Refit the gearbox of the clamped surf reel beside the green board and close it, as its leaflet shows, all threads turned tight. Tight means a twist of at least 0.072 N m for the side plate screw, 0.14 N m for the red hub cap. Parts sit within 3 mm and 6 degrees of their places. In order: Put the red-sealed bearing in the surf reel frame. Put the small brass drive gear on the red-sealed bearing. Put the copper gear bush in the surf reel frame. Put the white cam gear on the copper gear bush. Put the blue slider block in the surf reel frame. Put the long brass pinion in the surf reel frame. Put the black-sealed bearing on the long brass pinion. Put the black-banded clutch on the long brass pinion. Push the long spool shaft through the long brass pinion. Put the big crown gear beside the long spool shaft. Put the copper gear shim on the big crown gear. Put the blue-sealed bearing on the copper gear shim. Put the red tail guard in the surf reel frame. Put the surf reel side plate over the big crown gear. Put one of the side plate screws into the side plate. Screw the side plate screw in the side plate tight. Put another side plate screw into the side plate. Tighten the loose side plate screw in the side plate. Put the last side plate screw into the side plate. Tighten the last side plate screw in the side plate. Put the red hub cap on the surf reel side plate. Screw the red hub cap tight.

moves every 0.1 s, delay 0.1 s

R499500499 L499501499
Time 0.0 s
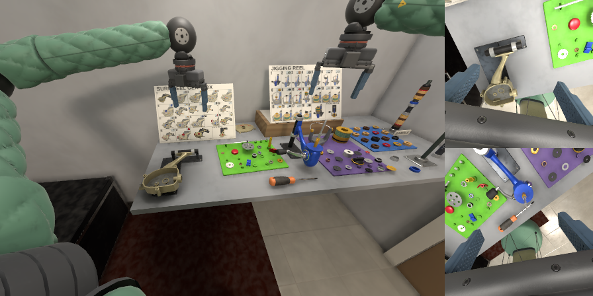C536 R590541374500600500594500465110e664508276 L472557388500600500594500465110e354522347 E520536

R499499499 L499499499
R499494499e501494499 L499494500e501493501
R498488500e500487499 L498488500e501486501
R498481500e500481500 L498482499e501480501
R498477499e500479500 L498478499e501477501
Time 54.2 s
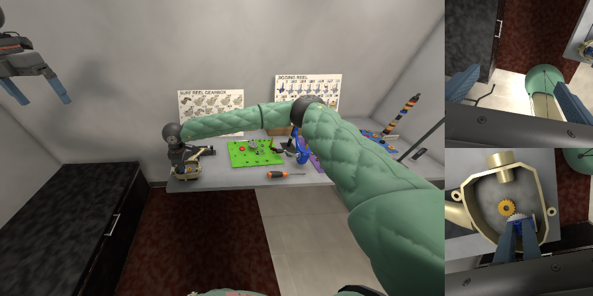C542 R454647372500600500505500400011e577569372 L368554360500600500600500506110e309535257 E496541

hold
hold
R501497501
R502488501500500499500
R509482505500500497500
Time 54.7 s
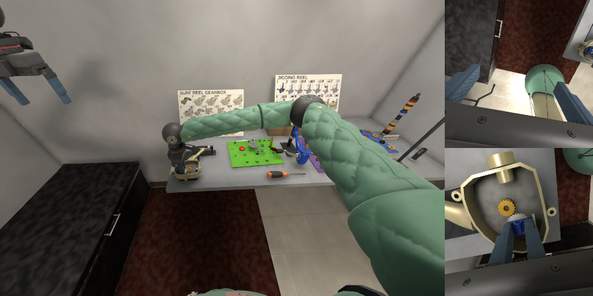C542 R454646372500600500505500400018e577569372 L368554360500600500600500506110e309535257 E496541

R521482511500500496500
R535486517500500495500
R547491522500501494500
R552497524500501494507e535486494
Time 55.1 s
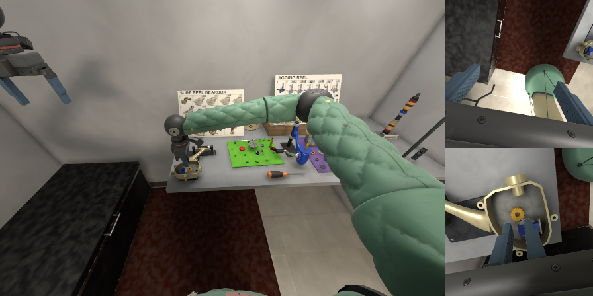C542 R462639376505600501505500400018e583563372 L368554360500600500600500506110e310535257 E496541

R553499525500500494500e535486493
R554499525500500494500e533487492
R554500525500501494500e533488491
R554499526500501494500
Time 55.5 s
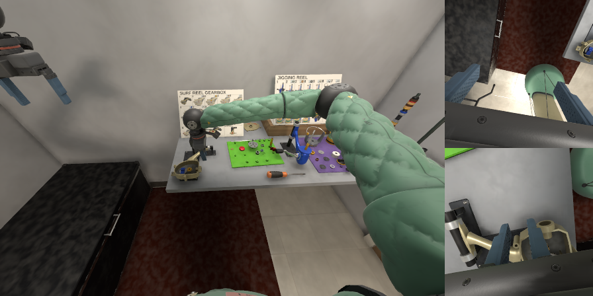C542 R483637385513599501504500400025e597558369 L368555360500600500600500506110e309535257 E496541

R554499525500501493500
R555499525500501493500
R553499525500500494500
R554499526500500494500
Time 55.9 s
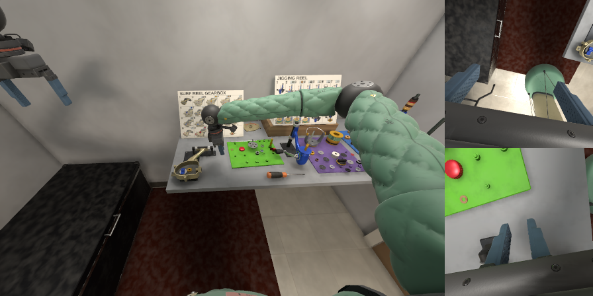C542 R505637395522597500502500400025e611555364 L368555360500600500600500506110e309535257 E496541

R553499525500501493500e526490488
R553499525501501493500e524488488
R554499526501501494500e525489487
R554498526500500494500
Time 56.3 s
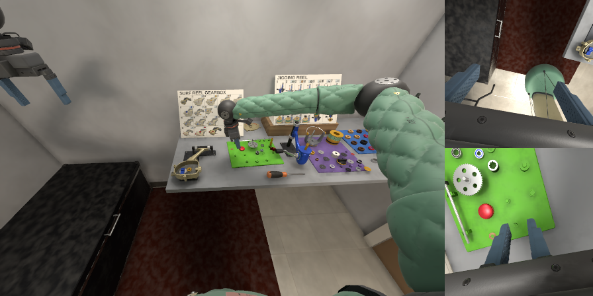C542 R527635405531595501502500400025e622551359 L368555360500600500600500506110e309535257 E496541

R553499525500500494500
R553500525500501493500
R554499525500501493500
R552499524500500494500
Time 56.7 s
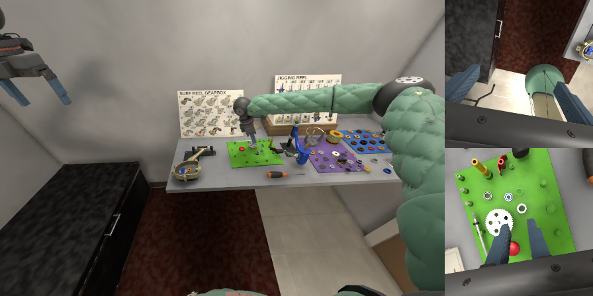C542 R549634415539592500501500400025e631550354 L368555360500600500600500506110e309535257 E496541

R553500525500500495500e516492489
R548501523500501495500
R540503519501501495500
R526508513501500496500
